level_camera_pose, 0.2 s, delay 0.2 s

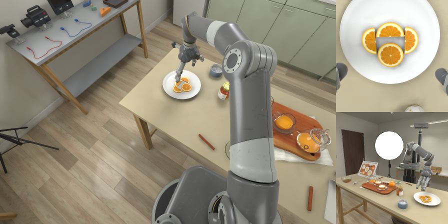R 107 681 679, 1 100 1, 62 -1 78, 136, tips 0 -80 176, 30 125 157, 0 79 179, -30 124 157. Base. Head 28 60. Camera 827, 0 86 51, 100 0 0
R527670420501600501562499578136t500500500i500500500m500500500r500500500 B500500500 E500500

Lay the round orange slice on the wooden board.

R531686417501600501559499581109t500510500i500501500m500482499 E499500
